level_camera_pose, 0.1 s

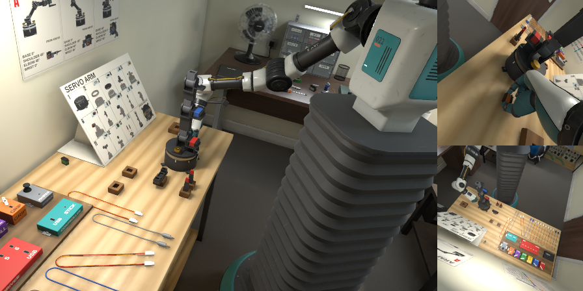R 22 742 1124, 0 100 0, -22 0 -97, 10, tips 15 29 125, 15 64 126, 6 44 74, -10 40 66, -21 39 60. Base. Camera 758, 10 55 83, 99 -17 0
R506685531500600500478500403010t500500500i500500500m500500500r500500500l500500500 B500500500

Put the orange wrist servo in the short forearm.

R506686531500600500478500403000t500508497i501492497m500500499r500500499l500501500
